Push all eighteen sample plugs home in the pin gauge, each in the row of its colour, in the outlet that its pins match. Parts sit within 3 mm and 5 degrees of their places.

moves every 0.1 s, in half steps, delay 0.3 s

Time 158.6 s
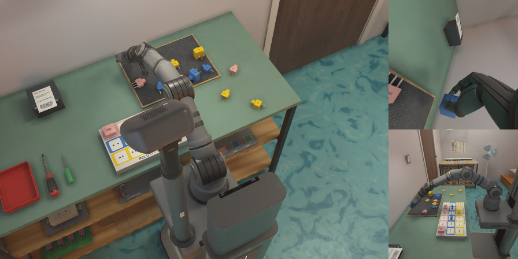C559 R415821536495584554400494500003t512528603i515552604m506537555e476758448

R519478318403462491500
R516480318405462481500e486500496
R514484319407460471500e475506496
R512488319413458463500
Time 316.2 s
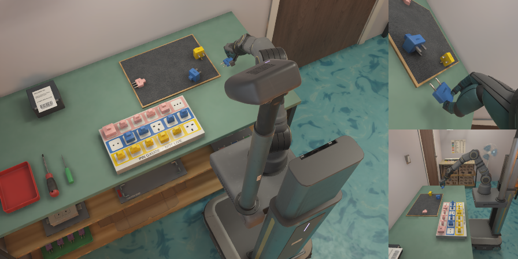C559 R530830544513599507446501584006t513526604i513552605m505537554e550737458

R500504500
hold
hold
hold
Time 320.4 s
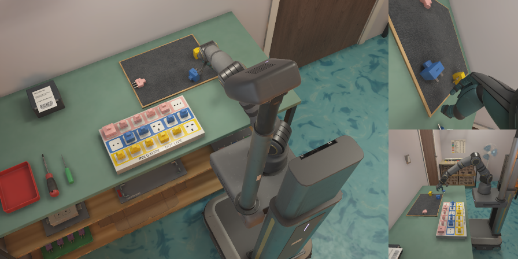C559 R497830533540590515441513580016t513519604i513559605m505536562e515744441

hold
hold
hold
hold
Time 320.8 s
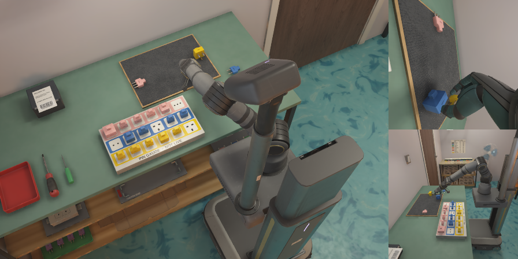C559 R483830528539585534433502574016t513519604i513559605m505536562e508747432

hold
hold
R501502501
hold
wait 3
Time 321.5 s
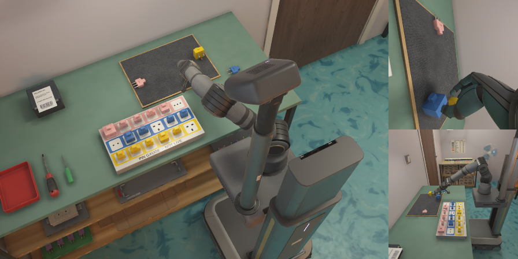C559 R482830528539585536432500573016t513519604i513559605m505536562e508748431

R504510502
R504522502501498499500
R504536502
R503542503501496499500
R501542501
R501538501
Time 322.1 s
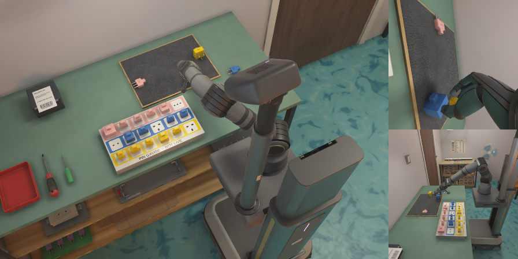C559 R482831528539585536432500573016t513519604i513559605m505536562e507748431

R501530501
R501524501
R501514501
hold
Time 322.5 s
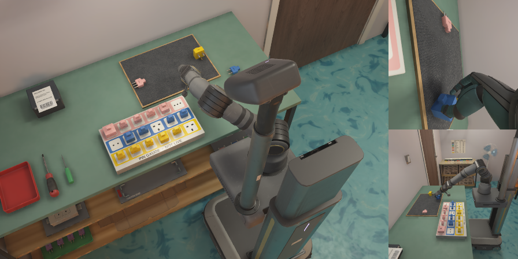C559 R483838528539584537431500572016t513519604i513559605m505536562e504752433

hold
hold
R500500500t500503500i500497500
Rt500505500i500495500
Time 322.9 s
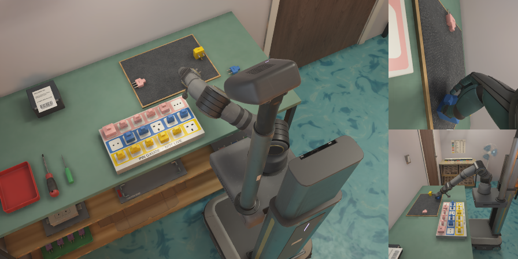C559 R483841528539585537431500572016t513519604i513559605m505536562e504753434

Rt500505500i500495500
R500500500t500505500i500495500
Rt500504500i500495500
Rt500504500i500495500
Rt501506498i501493498
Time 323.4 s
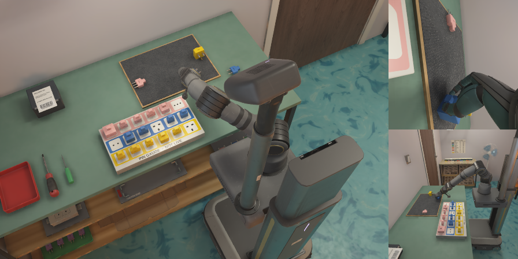C559 R482841528539585537431500572009t513524605i513555605m505536562e504753433

R503498500t502518493i503482492m500500498
R504488502t504529486i506472485m500500497
R504474502t504531485i506471484
R503450503i506471484m500500497
